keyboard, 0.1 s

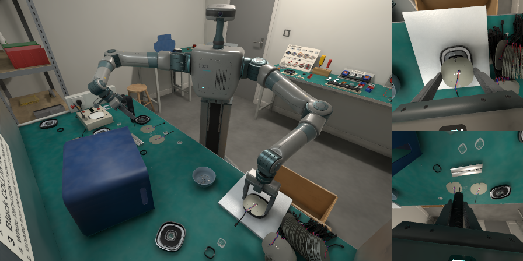R -382 612 1028, 50 82 26, -46 0 89, 33. L 284 754 519, 0 100 -1, 74 0 -67, 99. Base. Camera 825, 1 57 82, 100 -2 0

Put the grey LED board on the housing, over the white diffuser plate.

R> x9 L> d2 f6 w2 x4
